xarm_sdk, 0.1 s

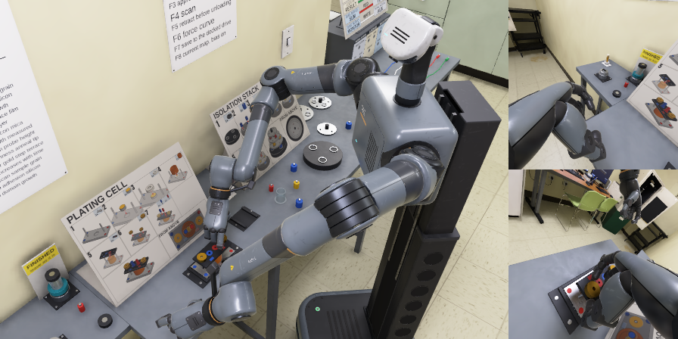R 530 22 63, 0 -1 -100, 31 95 -1, 22, tips 17 20 108, 26 73 109, 6 44 75, -13 40 67. L 637 309 129, 24 -60 -77, -86 -50 12, 23, tips 17 -19 108, 26 -73 109, 6 -44 75, -13 -41 67. Base. Camera 505 948 1167, -6 -74 -67, -100 8 0
right.set_servo_cartesian([530.4, 21.9, 62.7, -179.7, 0.3, 162.2])
right.set_gripper_position(192)
right.move_thumb(17.1, 20.0, 107.7)
right.move_index(26.3, 72.6, 108.9)
right.move_middle(5.6, 43.9, 74.7)
right.move_ring(-13.1, 40.3, 66.6)
left.set_servo_cartesian([636.6, 308.8, 129.3, 171.3, -39.0, -54.6])
left.set_gripper_position(205)
left.move_thumb(17.4, -18.8, 107.5)
left.move_index(26.4, -73.3, 109.3)
left.move_middle(5.6, -43.6, 74.6)
left.move_ring(-13.1, -40.6, 66.9)
base.move(0.0, 0.0, 0.0)

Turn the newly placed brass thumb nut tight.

right.set_servo_cartesian([530.6, 25.0, 63.6, -179.7, 0.0, 180.5])
right.set_gripper_position(191)
right.move_thumb(17.2, 19.9, 107.5)
right.move_index(26.9, 72.9, 108.7)
right.move_middle(5.6, 43.9, 74.3)
right.move_ring(-13.4, 40.9, 66.0)
left.set_servo_cartesian([636.7, 308.9, 129.4, 171.3, -39.0, -54.6])
left.move_thumb(17.5, -18.7, 107.5)
left.move_index(26.6, -73.3, 109.2)
left.move_middle(5.6, -44.2, 74.3)
left.move_ring(-13.2, -40.6, 67.0)
